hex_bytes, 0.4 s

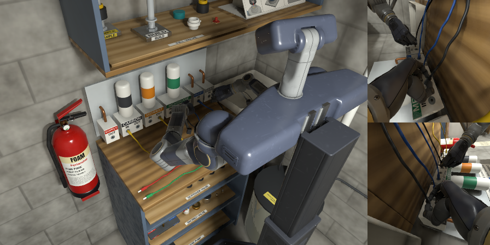R 186 966 1347, -43 68 59, -81 0 -59, 2, tips 18 34 107, 18 57 109, 7 45 62, -10 43 55, -22 42 50. L 1 966 1212, -43 68 59, -81 -1 -58, 1, tips 18 -35 106, 18 -57 108, 7 -45 62, -10 -43 56, -22 -42 50. Base. Camera 1040, 1 65 76, 100 -1 0

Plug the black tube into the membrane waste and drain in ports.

7F37F886E7DD8027E4FFB8008008008008008008008008008008008008008008007EC75C87981C7FC81CFF47FA8318287F47D4828800800800800800800800800800800800800
